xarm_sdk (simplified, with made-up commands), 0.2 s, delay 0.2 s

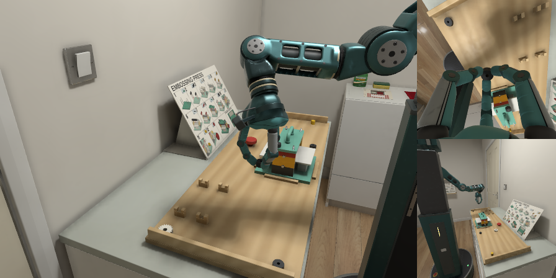R 269 -447 192, 0 0 -100, -77 -64 0, 17, tips 0 -16 152, 16 9 152, -15 9 152. Base. Camera 876 -305 528, -83 -38 -42, -41 91 -1
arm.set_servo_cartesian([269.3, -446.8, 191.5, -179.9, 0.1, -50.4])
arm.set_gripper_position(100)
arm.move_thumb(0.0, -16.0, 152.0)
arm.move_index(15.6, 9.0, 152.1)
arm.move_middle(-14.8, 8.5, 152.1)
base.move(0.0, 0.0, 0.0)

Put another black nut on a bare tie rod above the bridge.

arm.set_servo_cartesian([265.2, -446.7, 192.6, -179.7, 0.0, -50.4])
arm.set_gripper_position(14)
arm.move_thumb(0.0, -6.0, 147.6)
arm.move_index(2.0, 1.2, 144.8)
arm.move_middle(-1.8, 2.6, 145.1)
base.move(-69.9, -0.1, 0.2)
